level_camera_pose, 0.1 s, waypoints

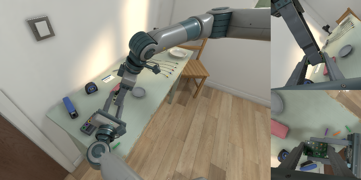R -59 418 395, -34 94 4, -12 0 -99, 69. L -73 435 406, 11 0 99, 77 63 -9, 46. Camera 1390, 2 69 72, 100 -3 0
R485605349466594504488500401069 L482609351511500599577563491046

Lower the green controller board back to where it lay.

R485604349466594505487500401059 L482609352511501599578562491076
